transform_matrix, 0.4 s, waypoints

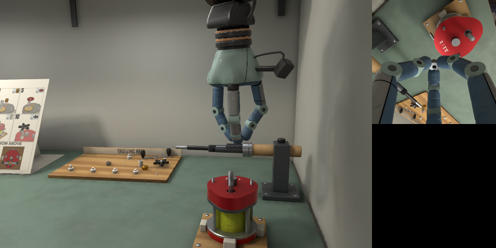R 481 -200 180, 7 -3 -100, -68 73 -7, 9, tips 0 -13 146, 12 7 146, -10 6 146. Base. Camera -31 -373 309, 86 47 -20, 47 -88 -3
matrix: -0.728 -0.681 0.072 0.481 -0.684 0.728 -0.034 -0.200 -0.029 -0.074 -0.997 0.180; gripper: 0.009; thumb: 0.000 -0.013 0.146; index: 0.012 0.007 0.146; middle: -0.010 0.006 0.146
base: 0.000 0.000 0.000

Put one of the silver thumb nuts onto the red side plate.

matrix: -0.749 -0.663 0.006 0.460 -0.663 0.749 -0.006 -0.231 0.000 -0.009 -1.000 0.138; gripper: 0.000; thumb: 0.000 -0.003 0.141; index: 0.000 -0.002 0.138; middle: 0.003 0.000 0.139
